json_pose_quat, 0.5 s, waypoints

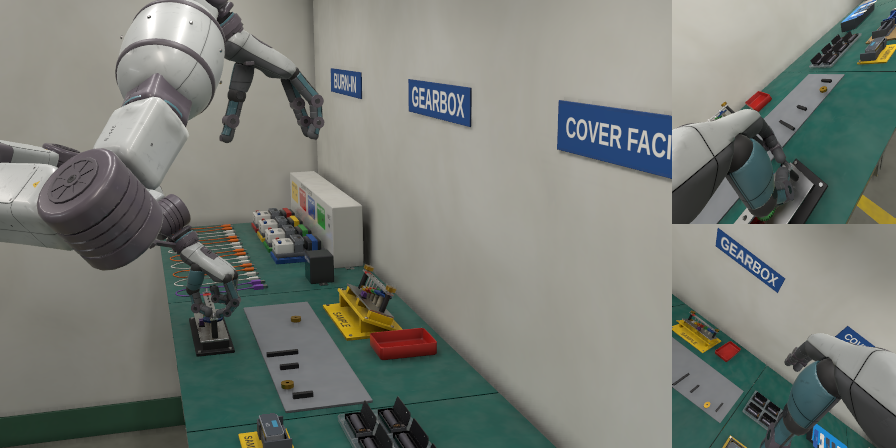R 630 -289 538, 0 0 -100, 100 0 0, 119, tips 21 -14 152, 30 130 154, 6 130 155. L 601 139 78, -3 -4 -100, -86 52 0, 0, tips 24 -42 134, 27 -71 135, 8 -54 85. Base. Camera 266 -1655 691, 32 92 -22, 94 -34 -2
{"right": {"position": [0.630, -0.289, 0.538], "rotation": [0.000, -0.707, -0.707, -0.001], "gripper": 0.119, "thumb": [0.021, -0.014, 0.152], "index": [0.030, 0.130, 0.154], "middle": [0.006, 0.130, 0.155]}, "left": {"position": [0.601, 0.139, 0.078], "rotation": [0.024, 0.490, -0.871, 0.011], "gripper": 0.000, "thumb": [0.024, -0.042, 0.134], "index": [0.027, -0.071, 0.135], "middle": [0.008, -0.054, 0.085]}, "base": [0.000, 0.000, 0.000]}

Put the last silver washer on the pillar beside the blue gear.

{"left": {"position": [0.610, 0.143, 0.084], "rotation": [0.022, 0.490, -0.871, 0.015], "gripper": 0.007, "thumb": [0.024, -0.037, 0.134], "index": [0.026, -0.078, 0.135], "middle": [0.008, -0.054, 0.088]}}
